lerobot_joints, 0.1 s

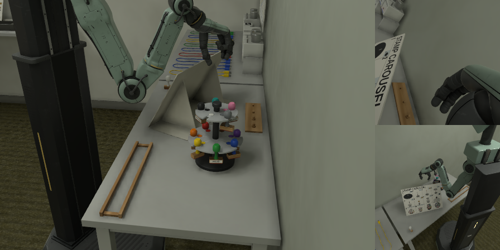R joints -35 14 141 16 -111 -21, 413 312 299, 18 6 -98, 41 90 13, 54, tips 20 20 149, 31 92 150, 9 92 150, -13 49 80. Torso joints 688. Base. Camera 1007 -879 728, -46 75 -47, 86 52 0
{"j1.pos": -34.7, "j2.pos": 14.2, "j3.pos": 141.1, "j4.pos": 16.4, "j5.pos": -111.4, "j6.pos": -20.7, "grip.pos": 47, "thumb_x.pos": 19.7, "thumb_y.pos": 19.6, "thumb_z.pos": 148.6, "index_x.pos": 30.6, "index_y.pos": 92.4, "index_z.pos": 150.1, "middle_x.pos": 8.6, "middle_y.pos": 92.1, "middle_z.pos": 150.1, "ring_x.pos": -13.4, "ring_y.pos": 48.6, "ring_z.pos": 79.8, "t1.pos": 687.6, "forward.pos": 0.0, "left.pos": 0.0, "turn_left.pos": 0.0}

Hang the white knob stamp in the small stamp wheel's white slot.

{"j1.pos": -39.9, "j2.pos": 16.0, "j3.pos": 139.2, "j4.pos": 19.9, "j5.pos": -110.4, "j6.pos": -13.2, "grip.pos": 47, "thumb_x.pos": 19.8, "thumb_y.pos": 20.0, "thumb_z.pos": 148.6, "index_x.pos": 30.7, "index_y.pos": 92.5, "index_z.pos": 150.0, "middle_x.pos": 8.6, "middle_y.pos": 92.3, "middle_z.pos": 150.1, "ring_x.pos": -13.4, "ring_y.pos": 48.7, "ring_z.pos": 79.2, "t1.pos": 687.6, "forward.pos": 0.1, "left.pos": 0.0, "turn_left.pos": 0.0}
